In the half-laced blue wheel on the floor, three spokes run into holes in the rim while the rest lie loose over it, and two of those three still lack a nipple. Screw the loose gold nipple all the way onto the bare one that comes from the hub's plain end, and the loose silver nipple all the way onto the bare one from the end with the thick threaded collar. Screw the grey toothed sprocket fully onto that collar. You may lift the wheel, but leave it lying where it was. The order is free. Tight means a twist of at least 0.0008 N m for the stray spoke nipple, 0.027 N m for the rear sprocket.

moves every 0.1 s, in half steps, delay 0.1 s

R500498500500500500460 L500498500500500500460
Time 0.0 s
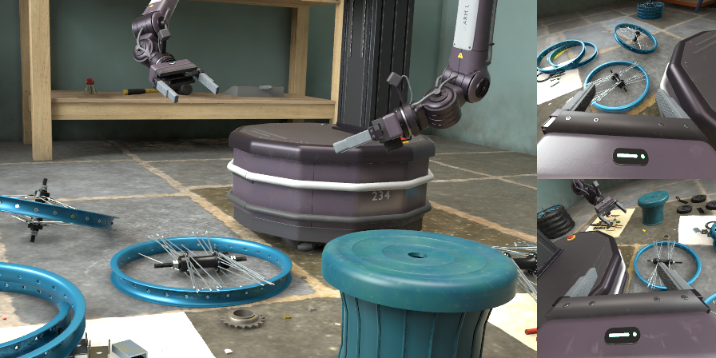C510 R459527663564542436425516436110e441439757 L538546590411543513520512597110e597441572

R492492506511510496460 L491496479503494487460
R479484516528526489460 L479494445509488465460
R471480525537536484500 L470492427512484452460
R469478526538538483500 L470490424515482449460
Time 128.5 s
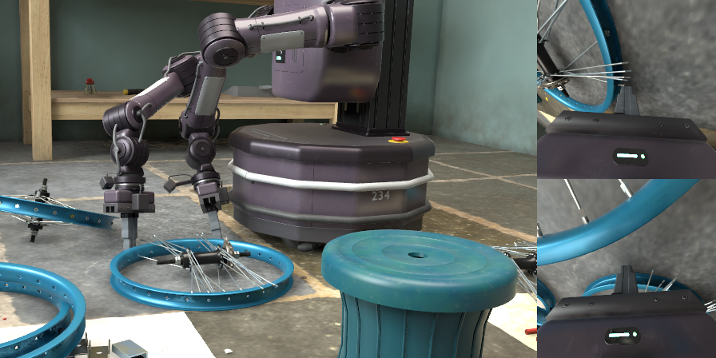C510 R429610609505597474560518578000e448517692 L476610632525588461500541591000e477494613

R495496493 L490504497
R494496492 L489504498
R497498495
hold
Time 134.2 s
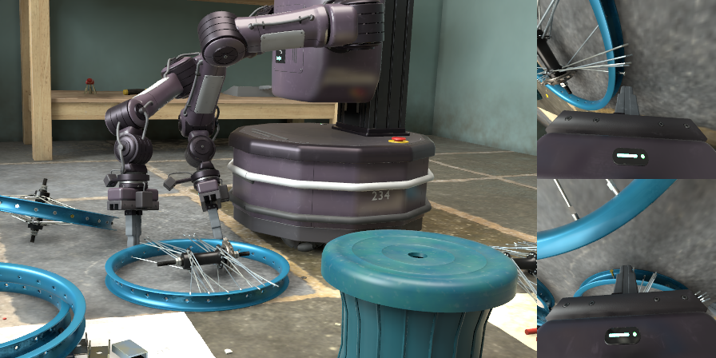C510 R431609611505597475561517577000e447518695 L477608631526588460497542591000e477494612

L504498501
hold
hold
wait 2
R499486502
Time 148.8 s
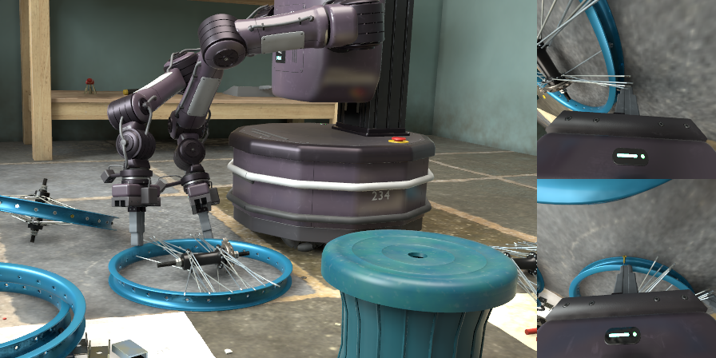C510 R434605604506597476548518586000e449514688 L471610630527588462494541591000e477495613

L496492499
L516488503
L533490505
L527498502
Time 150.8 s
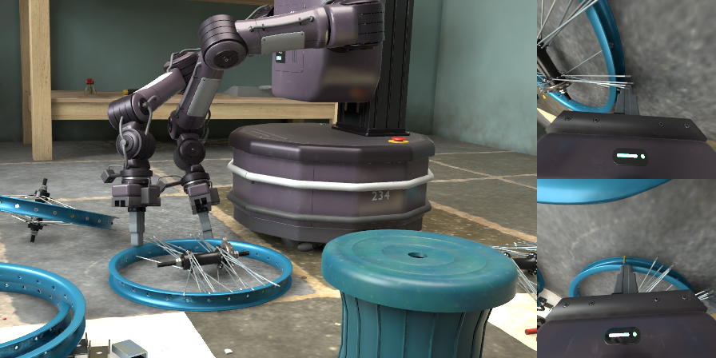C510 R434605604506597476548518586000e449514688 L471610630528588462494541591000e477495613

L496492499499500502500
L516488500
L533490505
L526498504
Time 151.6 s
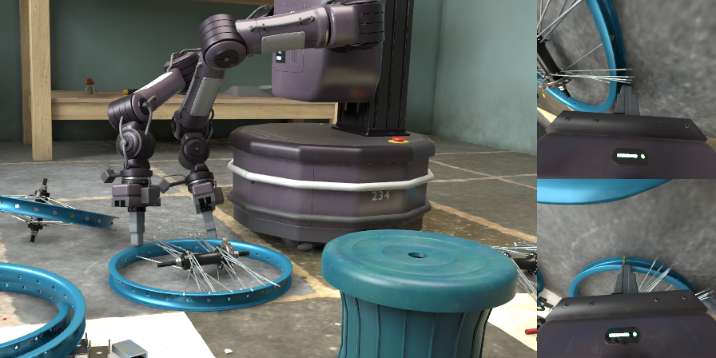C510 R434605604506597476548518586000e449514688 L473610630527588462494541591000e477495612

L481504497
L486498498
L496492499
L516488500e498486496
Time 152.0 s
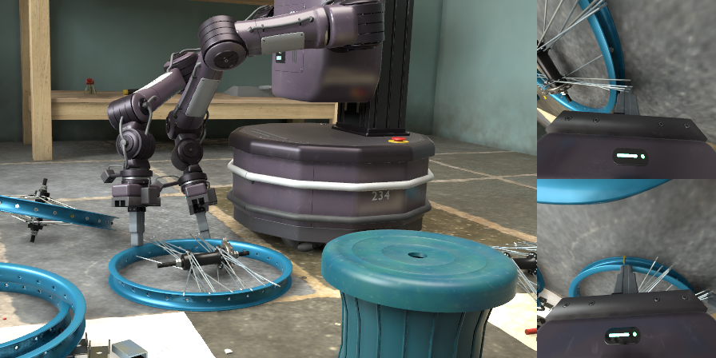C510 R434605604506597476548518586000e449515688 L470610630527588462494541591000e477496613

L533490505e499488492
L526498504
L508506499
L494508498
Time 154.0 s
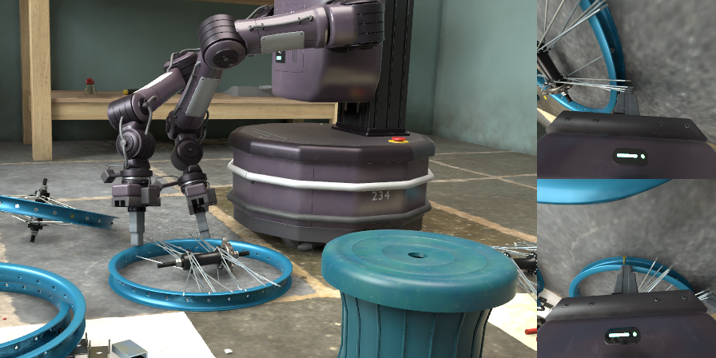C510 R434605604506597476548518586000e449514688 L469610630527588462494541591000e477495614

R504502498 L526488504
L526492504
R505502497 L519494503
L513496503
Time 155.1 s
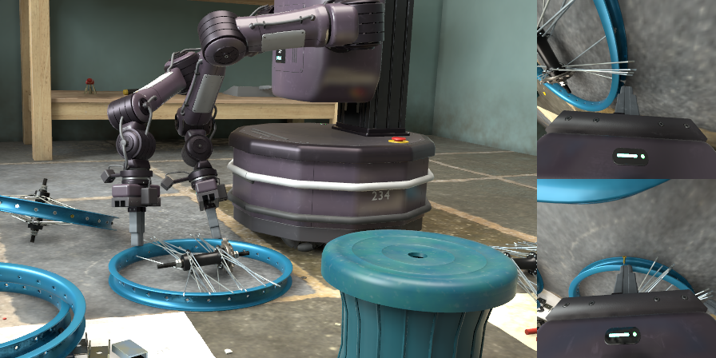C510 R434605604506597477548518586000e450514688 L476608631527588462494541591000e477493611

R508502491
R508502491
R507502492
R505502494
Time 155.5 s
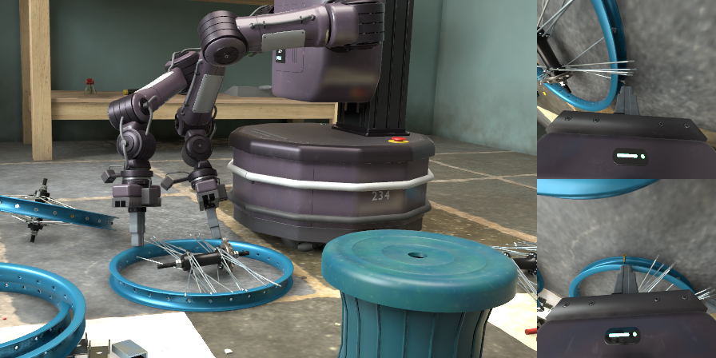C510 R434605603506597477548518586000e450514686 L476608631527588462494541591000e477493611

hold
R503502500
hold
R503502503
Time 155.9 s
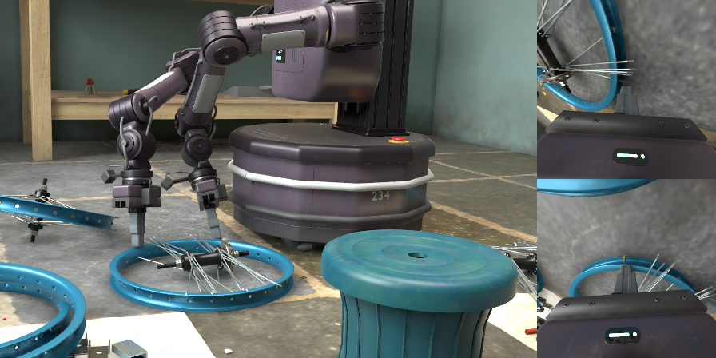C510 R435605603506597477548518586000e451514686 L476608631527588462494541591000e477493611

hold
hold
L497500497
L493502496
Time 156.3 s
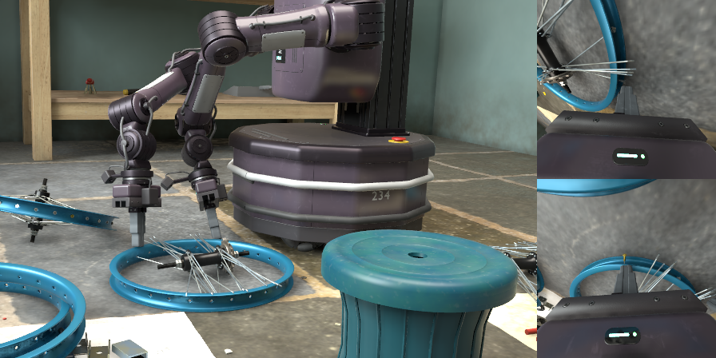C510 R435605603506597476548518586000e450514687 L476608631527588462494541591000e477493611

L495506496
L498508499
L492506501
L483506498
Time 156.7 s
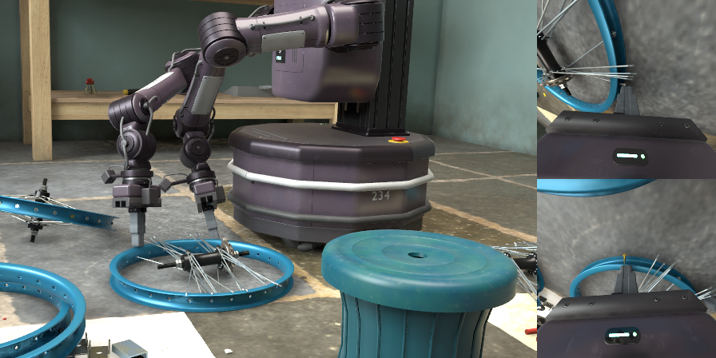C510 R435605603506597476548518586000e450514687 L475609630527588462494541591000e477494611

L480506496
L480504496
L486498498
L496492499
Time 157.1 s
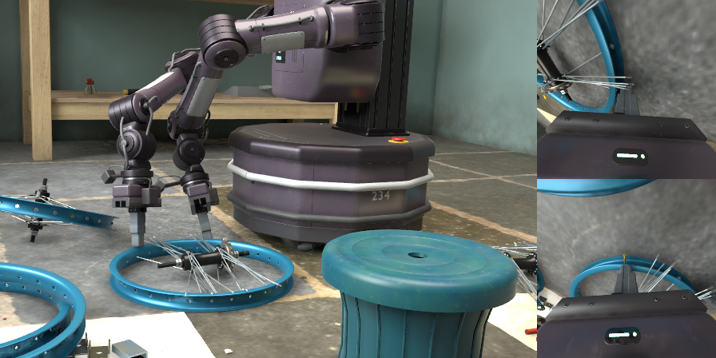C510 R435605603506597476548518586000e450514687 L470610630527588462494541591000e477495613

L517488502
L536490504
L526498504
L507506501
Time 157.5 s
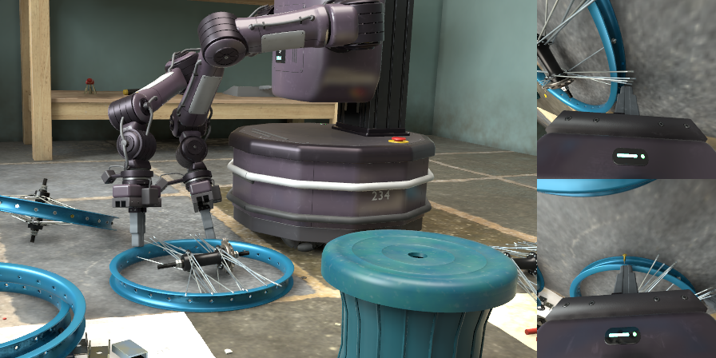C510 R435605603506597476548518586000e450514687 L474608630527588462494541591000e477494611

L493506499
L484504497
L480506496
L480504496
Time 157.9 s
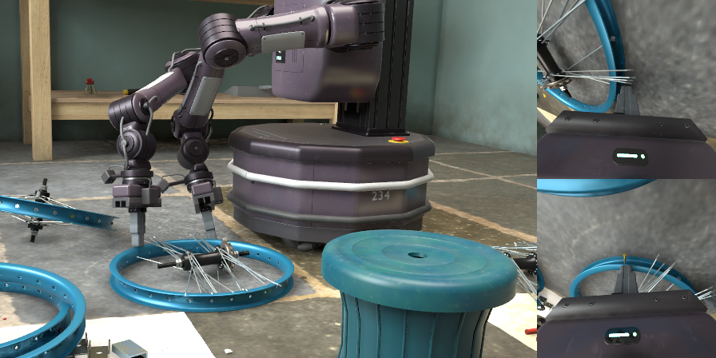C510 R435605603506597476548518586000e450514687 L473610630527588462494541591000e477495612

L486498498
L496492499
L517490502
L533490505
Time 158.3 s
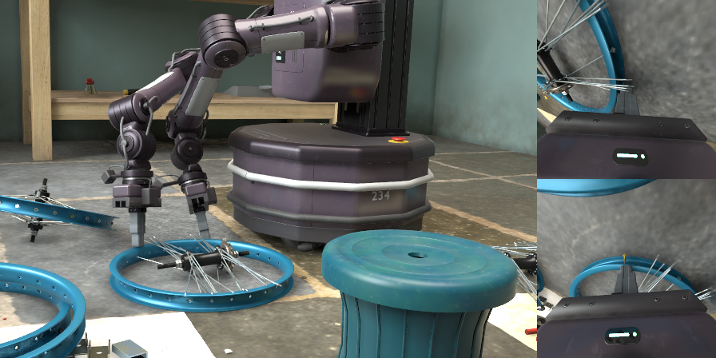C510 R435605603506597476548518586000e450514687 L470609629527588462494541591000e477495613

L526498504
L509506502
L493508499
L484504497
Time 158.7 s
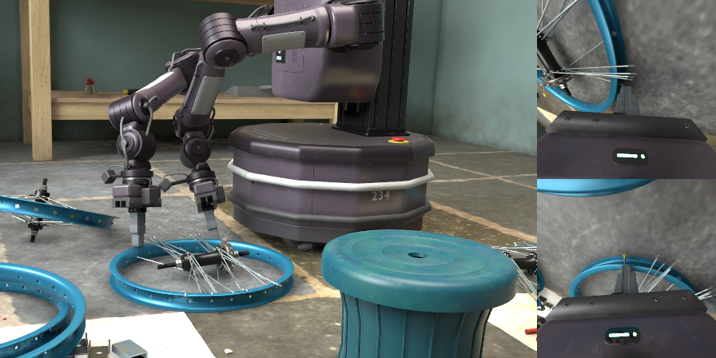C510 R435605603506597476548518586000e450514687 L475609630527588462494541591000e477495611

L480504496
L480504496
L486498498
L496492499
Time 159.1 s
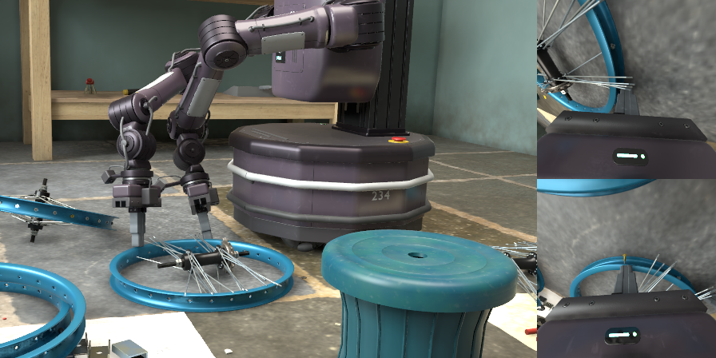C510 R435605603506597476548518586000e450514687 L470610629527588462494541591000e477495613

L516490503
L534490506e501488490
L527496502
L508506499
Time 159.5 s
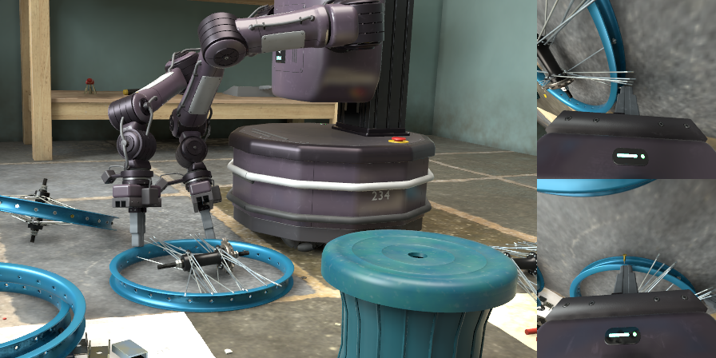C510 R435605603506597476548518586000e450514687 L474608630527588462494541591000e477494611

L493508499
L483506498
L479504497
L480504496
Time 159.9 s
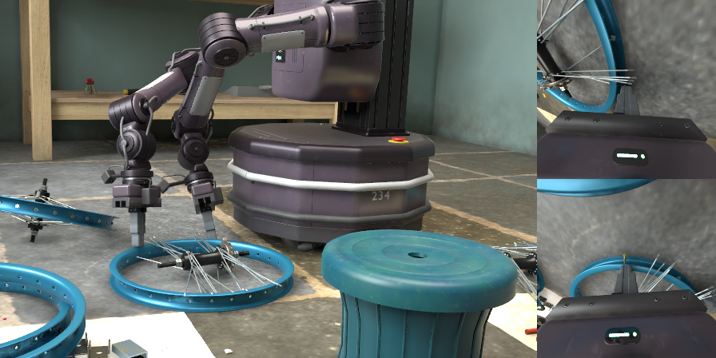C510 R435605603506597476548518586000e450514687 L473610630527588462494541591000e477494612

L485498495
L496492499
L517488502
L536490504
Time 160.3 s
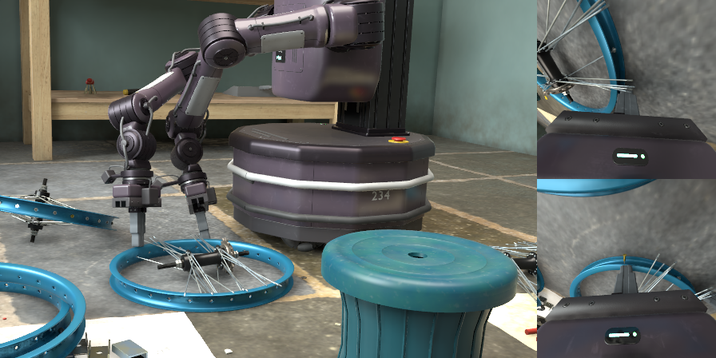C510 R435605603506597476548518586000e451514687 L470609629527588462494541591000e477494613

L526498504
L509506502
L493508499
L483506498
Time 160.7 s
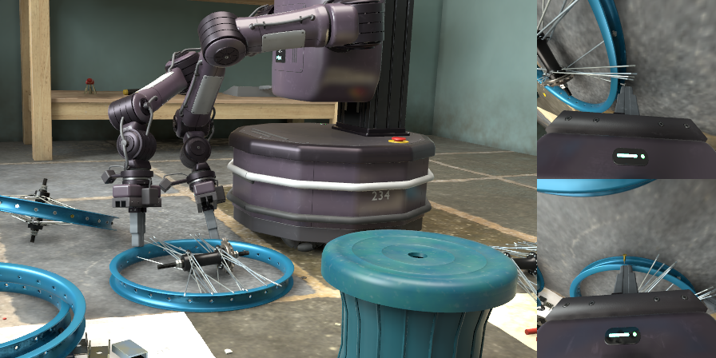C510 R435605603506597476548518586000e450514687 L475609630527588462494541591000e477494611

L479504497
L480504496
L487498497
L496492499
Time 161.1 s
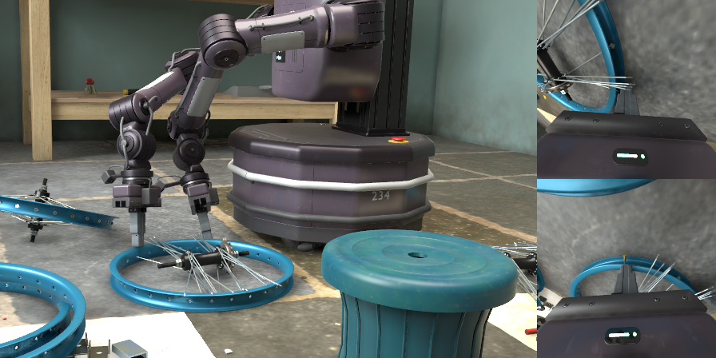C510 R435605603506597476548518586000e451514687 L470610629527588462494541591000e477495613

L517488502
L536490504
L526498504
L507506501
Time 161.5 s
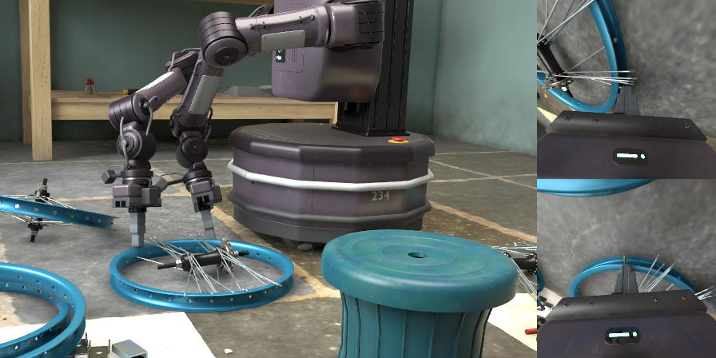C510 R435605603506597476548518586000e450514687 L474608629527588462494541591000e477494611

L493508499
L483506498
L479504497
L480504496
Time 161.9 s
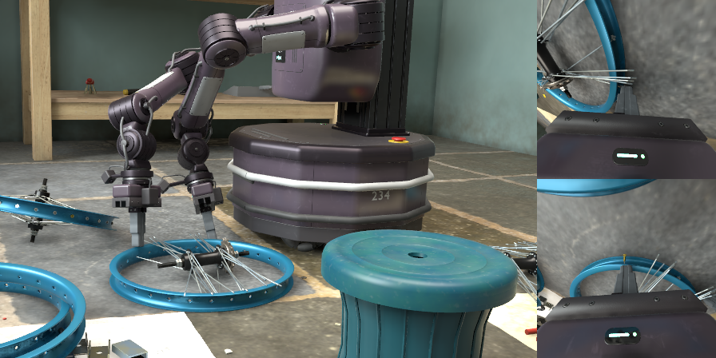C510 R435605603506597476548518586000e451514687 L473610630527588462494541591000e477495612

L485498495
L496492499
L517490502
L536490504
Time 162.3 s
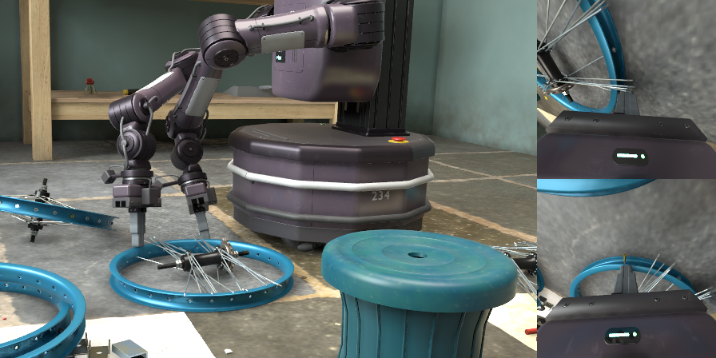C510 R435605603506597476548518586000e451514687 L470610629527588462494541591000e477495613

L526496504
L507506501
L493508499
L486506498
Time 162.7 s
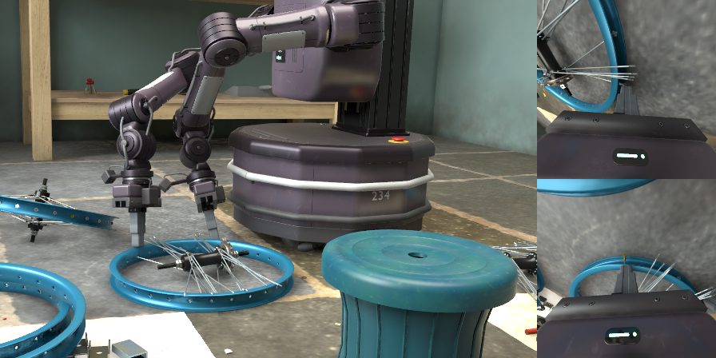C510 R435605603506597476548518586000e450514687 L475609630527588462494541591000e477494611

L489502498
hold
hold
hold
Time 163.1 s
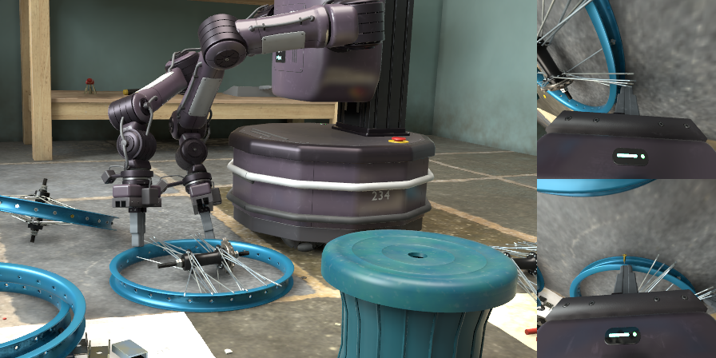C510 R435605603506597476548518586000e451514687 L472610629527588462494541591000e477495612

L491502498
L483502498
L486498498
L496494499
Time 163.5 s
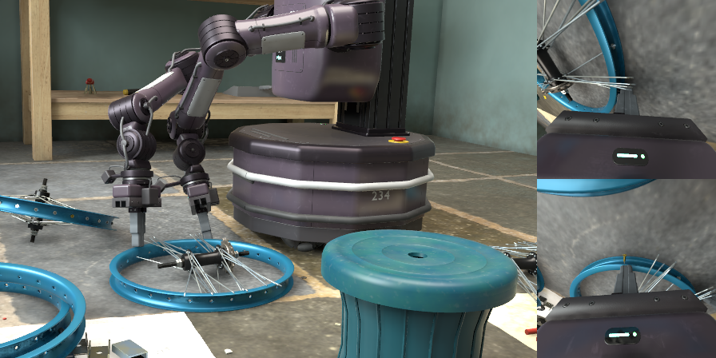C510 R435605603506597476548518586000e451514687 L470610629527588462494541591000e477495613

L516490500
L534490503
L527496505
L509506502
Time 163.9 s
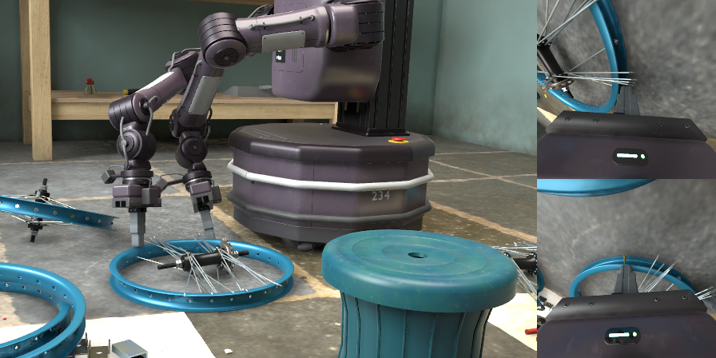C510 R435605603506597476548518586000e450514687 L474609629527588462494541591000e477494611

L493508499
L484506497
L480504496
L480504496
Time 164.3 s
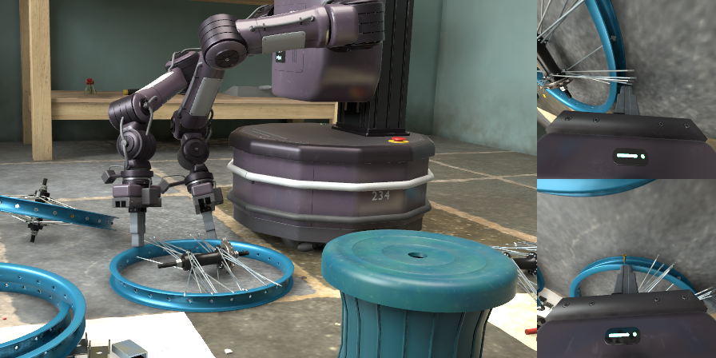C510 R435605603506597476548518586000e451514687 L473610629527588462494541591000e477495611

L486498498
L496492499
L516488503e498488496
L533490505
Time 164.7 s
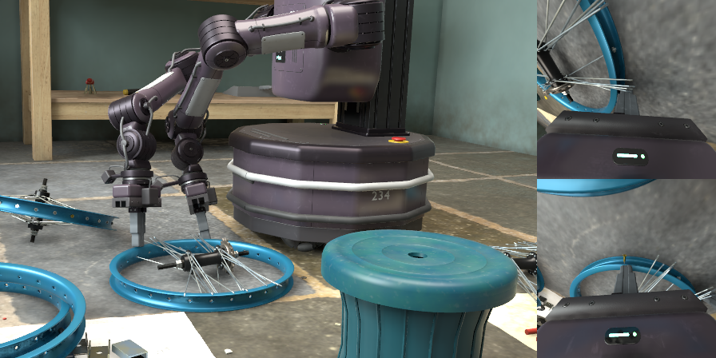C510 R435605603506597476548518586000e451514687 L470610629527588462494541591000e477495612

L527498502
L510506501
L493508499
L483506498
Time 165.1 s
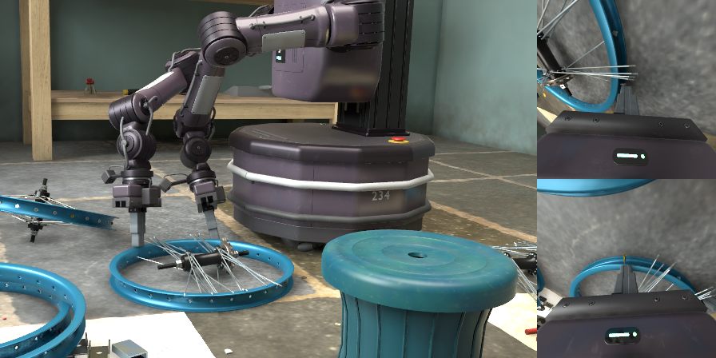C510 R435605603506597476548518586000e450514687 L475609630527588462494541591000e477494611

L480504496
L480504496
L484498497
L496492499
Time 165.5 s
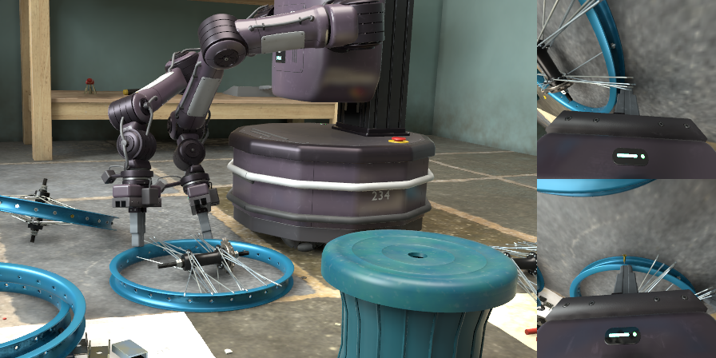C510 R435605603506597476548518586000e450514687 L471610629527588462494541591000e477495613

L517488502
L536490504
L526498504
L509506502
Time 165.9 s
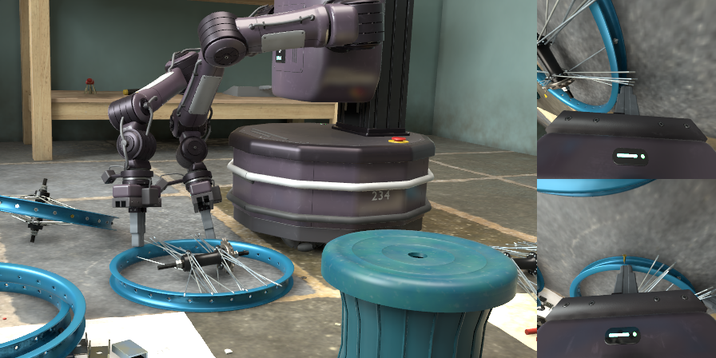C510 R435605603506597476548518586000e450514687 L474609629527588462494541591000e477494611

L493508499
L483506498
L480504496
L480504496
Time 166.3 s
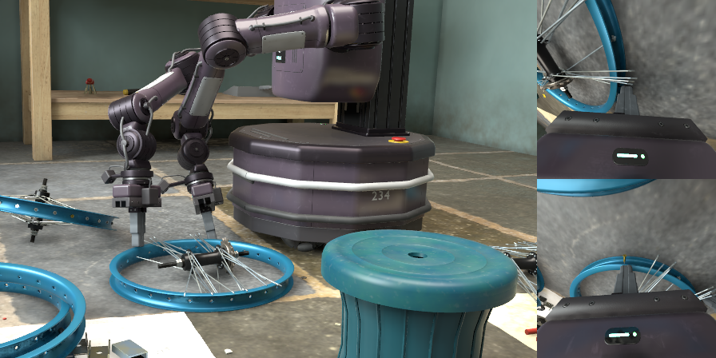C510 R435605603506597476548518586000e450514687 L473610629527588462494541591000e477495612

L484498497
L496492499
L517488502
L536490504
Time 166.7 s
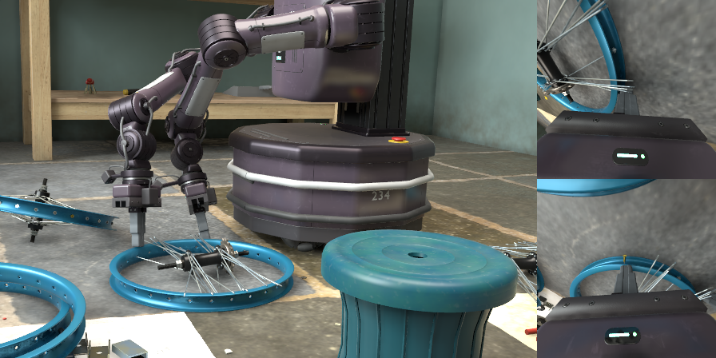C510 R435605603506597476548518586000e450514687 L470610629527588462494541591000e477495613

L526498504
L509506502
L493508499
L484506497
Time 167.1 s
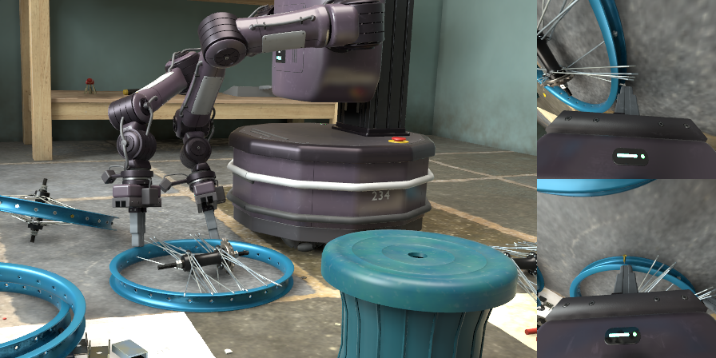C510 R435605603506597476548518586000e450514687 L475609629527588462494541591000e477494611

L480504496
L479504497
L486498498
L496492499
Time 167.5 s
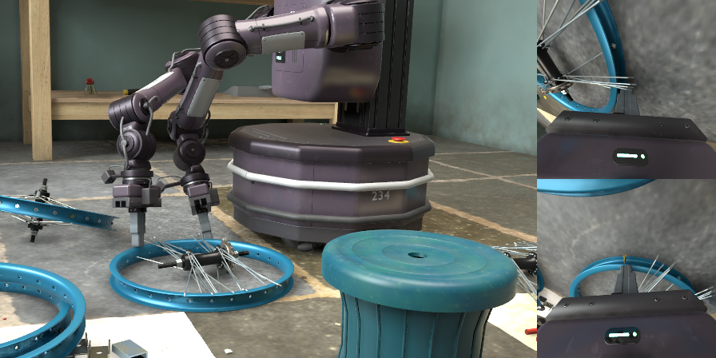C510 R435605603506597476548518586000e450514687 L471610629527588462494541591000e477495612

L517488502
L534490503
L526498504
L509506502
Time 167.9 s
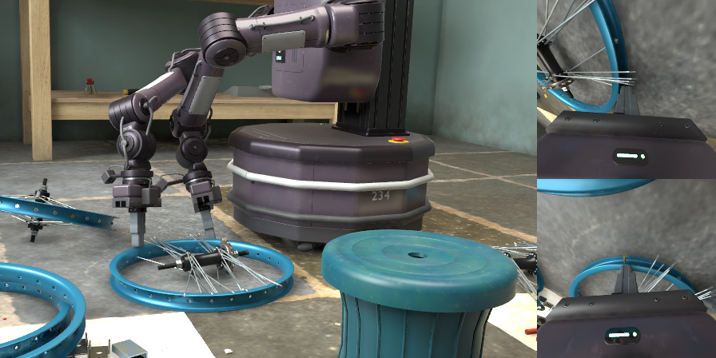C510 R435605603506597476548518586000e450514687 L474609629527588462494541591000e477494610

L493508499
L484506497
L480504496
L480504496
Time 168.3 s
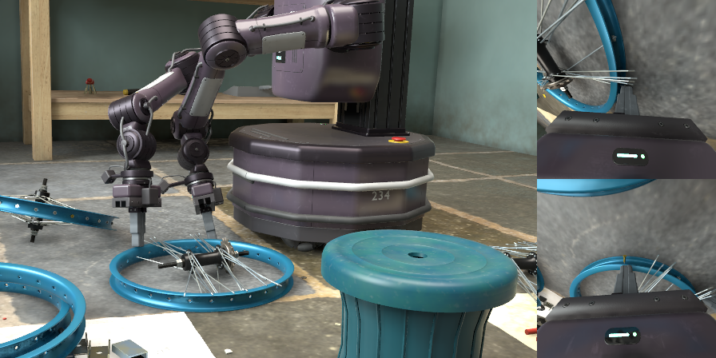C510 R435605603506597476548518586000e450514687 L473610629527588462494541591000e477495611

L486498498
L494492500
L510488501
L527488502
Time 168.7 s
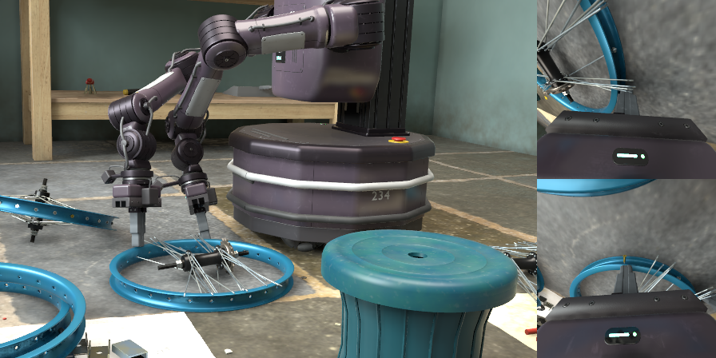C510 R435605603506597476548518586000e450514687 L470610629527588462494541591000e477495612

L527492505e500490494
L520494504
L511496502
L507498501
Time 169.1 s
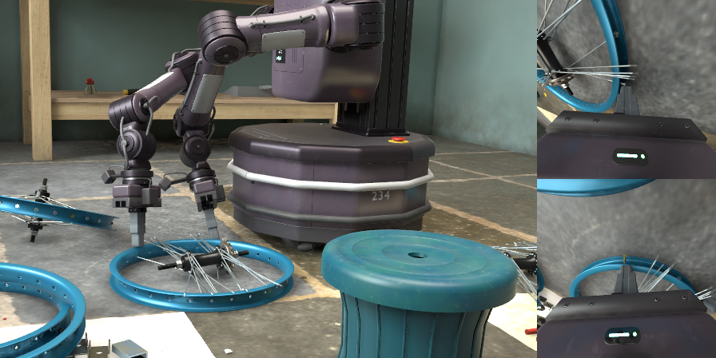C510 R435605603506597476548518586000e450514687 L475608629527588462494541591000e477493610

hold
hold
hold
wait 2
L496500499501500498500
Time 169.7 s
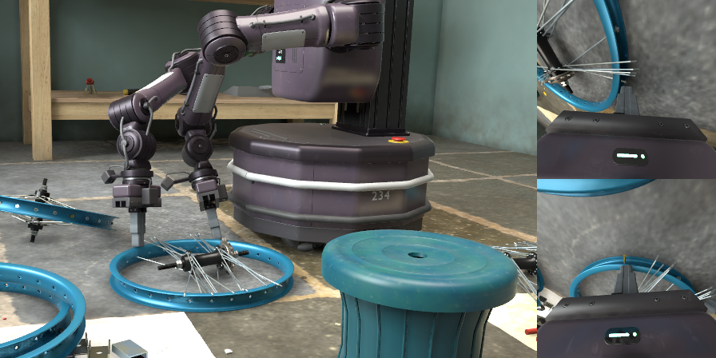C510 R435605603506597476548518586000e450514687 L476608629527588462494541591000e477493610

L493502499
L496506499
L497508500
L490506499
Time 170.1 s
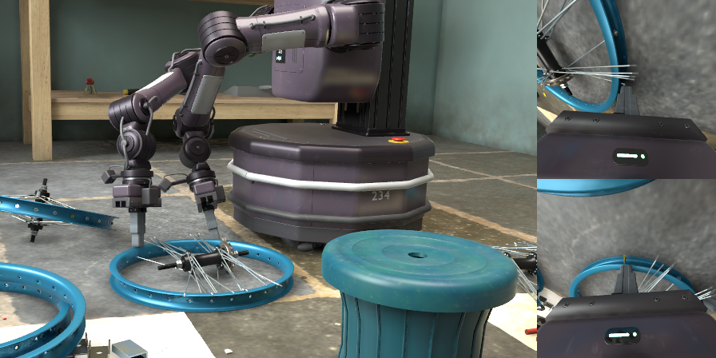C510 R435605603506597476548518586000e450514687 L475609629528588462494541591000e477494610

L483506498
L480506496
L480504496
L487498497
